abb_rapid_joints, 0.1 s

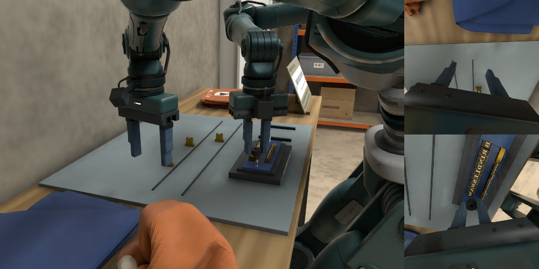R joints 82 -7 -100 107 -101 84 -6, 239 106 74, 0 0 -100, -85 -52 0, 24. L joints 106 53 -123 113 -89 68 -48, 413 246 90, 0 0 -100, 97 -25 0, 68. Torso joints 392. Base. Camera 98 796 355, 33 -88 -34, -94 -35 -1
T_ROB_R: MoveAbsJ [81.6,-7.3,-100.4,107.3,-100.9,83.8,-5.6], vmax, fine, tool0;
T_ROB_R: g_MoveTo 23.6;
T_ROB_L: MoveAbsJ [105.9,53.4,-123.1,112.9,-88.8,67.8,-48.0], vmax, fine, tool0;
T_ROB_L: g_MoveTo 68.5;
Set_torso [392.3];
Set_base [0.0,0.0,0.0];

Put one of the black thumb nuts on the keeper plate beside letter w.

T_ROB_R: MoveAbsJ [81.3,-9.4,-100.4,105.6,-100.7,84.0,-5.1], vmax, fine, tool0;
T_ROB_R: g_MoveTo 20.1;
T_ROB_L: MoveAbsJ [105.9,53.4,-123.1,112.9,-88.8,67.7,-48.1], vmax, fine, tool0;
Set_base [0.0,-0.3,0.0];
